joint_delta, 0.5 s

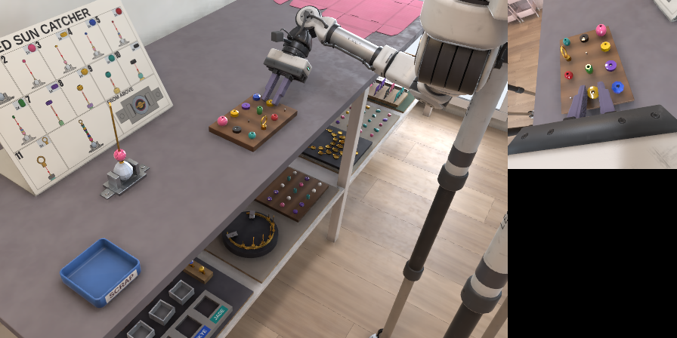R joints 109 52 -76 87 -80 98 -84, 554 -337 36, 33 67 -67, 89 -45 -1, 21. Torso joints 663. Camera 448 711 696, 10 -75 -65, -99 -16 3

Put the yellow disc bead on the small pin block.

R501498498498498499496513
